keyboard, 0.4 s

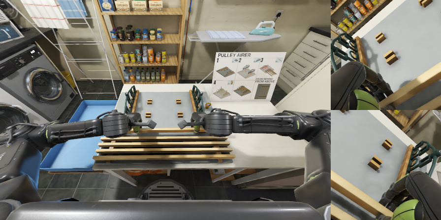R 141 471 275, 1 100 -3, -2 3 100, 9, tips 15 35 125, 21 59 125, 4 59 126, -13 58 122, -28 56 110. L -130 473 273, 1 100 -3, 1 -3 -100, 9, tips 15 -35 124, 22 -58 126, 4 -59 125, -13 -58 122, -27 -54 109. Base. Head 0 50. Camera 546, 0 77 64, 100 0 0

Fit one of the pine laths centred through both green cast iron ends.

R> d74 r52 w8 l4 x9 ring 1 -1 -1 L> d75 r36 w8 l4 x9
